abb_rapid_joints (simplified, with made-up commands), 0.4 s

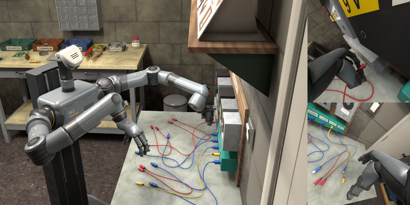R joints 79 58 -48 113 -113 95 -114, 503 -50 201, 0 0 -100, 100 0 0, 96, tips 17 -13 122, 29 106 123, 6 107 125, -18 107 121. L joints 71 78 -69 74 -124 97 -61, 604 497 77, 19 10 -98, 26 -96 -5, 0, tips 26 -33 107, 25 -56 109, 6 -44 64, -13 -41 57. Torso joints 566. Base. Camera 1256 -959 1002, -52 73 -45, 82 57 -3
T_ROB_R: MoveAbsJ [79.4,58.3,-48.2,112.5,-113.1,95.3,-114.5], v10, fine, tool0;
T_ROB_R: g_MoveTo 96.0;
T_ROB_R: Set_thumb [16.8,-12.7,121.9];
T_ROB_R: Set_index [29.1,106.0,123.5];
T_ROB_R: Set_middle [5.6,107.0,124.6];
T_ROB_R: Set_ring [-18.0,106.8,121.1];
T_ROB_L: MoveAbsJ [70.6,77.5,-69.0,74.2,-123.8,96.5,-60.5], v10, fine, tool0;
T_ROB_L: g_MoveTo 0.0;
T_ROB_L: Set_thumb [25.9,-33.3,107.0];
T_ROB_L: Set_index [24.7,-55.9,109.2];
T_ROB_L: Set_middle [5.6,-43.7,63.7];
T_ROB_L: Set_ring [-13.4,-41.4,57.2];
Set_torso [565.5];
Set_base [0.0,0.0,0.0];

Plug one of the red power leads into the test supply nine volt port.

T_ROB_R: MoveAbsJ [79.4,58.1,-48.4,112.1,-113.3,95.1,-114.7], v10, fine, tool0;
T_ROB_L: MoveAbsJ [70.4,76.8,-69.0,73.8,-126.0,95.0,-56.5], v20, fine, tool0;
T_ROB_L: Set_thumb [27.5,-51.4,98.1];
T_ROB_L: Set_index [23.7,-38.8,96.8];
T_ROB_L: Set_middle [5.6,-43.7,63.6];
T_ROB_L: Set_ring [-13.3,-41.6,57.7];
Set_base [-0.1,0.0,0.0];
